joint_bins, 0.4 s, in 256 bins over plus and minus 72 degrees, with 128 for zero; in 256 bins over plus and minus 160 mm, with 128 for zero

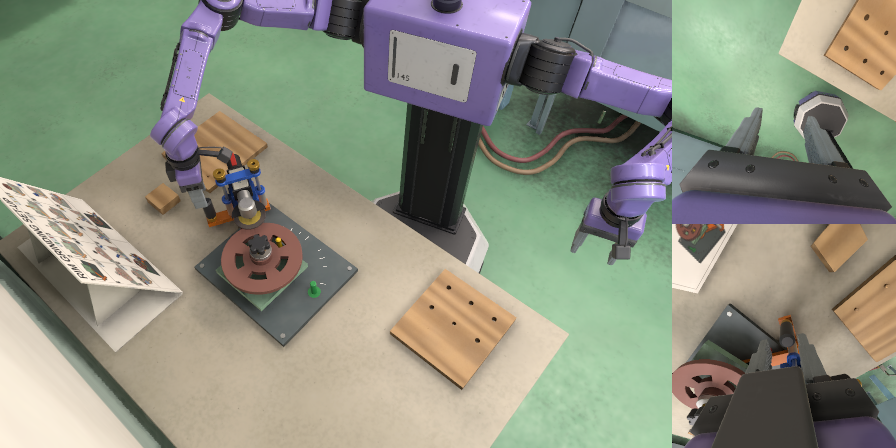R joints 122 52 46 80 85 91 -137, 567 -387 957, 0 0 -100, -78 -62 0, 40. L joints 117 93 77 113 -39 -130 -112, 401 451 1021, 0 0 -100, 1 -100 0, 59. Torso joints 736. Base. Camera 1120 276 1965, -50 -28 -82, -43 90 -4

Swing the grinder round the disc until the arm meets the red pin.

143 127 125 122 126 147 113 108 128 128 128 128 128 128 128 161 128 128 128 128
